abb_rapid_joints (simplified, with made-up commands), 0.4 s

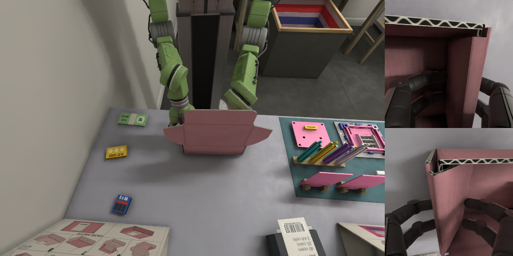R joints -11 -13 26 90 152 101 72, 496 -101 34, 32 13 -94, 1 99 14, 43, tips 18 -27 130, 18 31 131, -18 28 130, -18 -27 130. L joints -18 9 14 75 127 124 60, 494 107 1, 2 17 -98, 5 98 17, 5, tips 17 12 130, 18 -9 128, -18 -10 128, -18 11 130. Torso joints 743. Base. Camera 864 -86 661, -55 1 -84, 3 100 -1
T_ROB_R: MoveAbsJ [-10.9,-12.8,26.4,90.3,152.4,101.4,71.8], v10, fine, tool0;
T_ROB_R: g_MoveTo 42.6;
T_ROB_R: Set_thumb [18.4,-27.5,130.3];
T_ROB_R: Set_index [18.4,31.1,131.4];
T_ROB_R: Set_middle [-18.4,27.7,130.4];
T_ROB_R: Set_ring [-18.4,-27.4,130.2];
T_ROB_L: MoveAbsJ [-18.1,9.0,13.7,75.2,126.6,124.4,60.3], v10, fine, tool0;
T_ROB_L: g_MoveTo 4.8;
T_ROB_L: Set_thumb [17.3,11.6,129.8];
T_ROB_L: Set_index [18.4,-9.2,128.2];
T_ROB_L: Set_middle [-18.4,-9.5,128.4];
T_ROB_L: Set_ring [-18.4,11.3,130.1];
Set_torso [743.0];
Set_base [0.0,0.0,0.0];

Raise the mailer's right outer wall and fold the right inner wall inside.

T_ROB_R: MoveAbsJ [-18.6,-17.6,21.8,95.5,144.5,81.8,89.6], v80, fine, tool0;
T_ROB_R: g_MoveTo 39.6;
T_ROB_R: Set_thumb [18.4,-22.5,130.3];
T_ROB_R: Set_index [18.4,33.0,131.4];
T_ROB_R: Set_middle [-18.4,21.6,130.4];
T_ROB_R: Set_ring [-18.4,-22.4,130.2];
T_ROB_L: MoveAbsJ [-18.8,9.7,12.6,73.7,125.8,123.0,61.9], v20, fine, tool0;
T_ROB_L: g_MoveTo 0.0;
T_ROB_L: Set_thumb [18.0,-4.6,118.5];
T_ROB_L: Set_index [18.4,14.8,112.0];
T_ROB_L: Set_middle [-18.4,14.5,111.4];
T_ROB_L: Set_ring [-18.4,-14.8,110.7];
Set_base [0.0,-0.1,0.0];
